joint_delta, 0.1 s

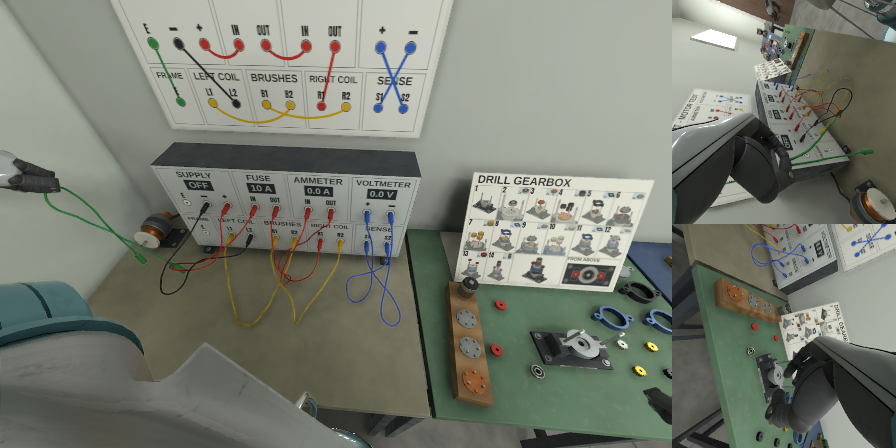R joints -8 30 25 129 52 -83 -51, 376 -371 163, 30 -26 -92, 66 75 0, 11, tips 18 28 106, 17 66 108, 6 43 74. L joints -44 50 98 94 105 -102 -96, 179 645 351, 47 32 -82, -56 83 0, 0, tips 17 -41 108, 19 -52 109, 7 -45 63. Torso joints 407. Base. Head 29 46. Camera 109 39 625, 61 33 -72, 48 -88 0

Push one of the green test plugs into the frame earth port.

R500500500500500500500501t500500500i500500499m500500500 Lt506473477i506524478m500500500 B500500500
